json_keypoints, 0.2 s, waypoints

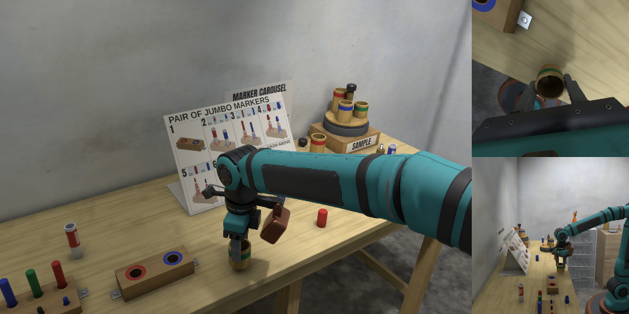R 516 44 860, 0 0 -100, 65 -76 0, 53. Camera -35 424 1483, 73 -48 -49, -55 -83 0
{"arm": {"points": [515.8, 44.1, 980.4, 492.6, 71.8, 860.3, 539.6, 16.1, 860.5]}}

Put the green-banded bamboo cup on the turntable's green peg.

{"arm": {"points": [516.8, 10.0, 1029.6, 497.1, 34.0, 909.5, 537.7, -14.2, 909.7]}}
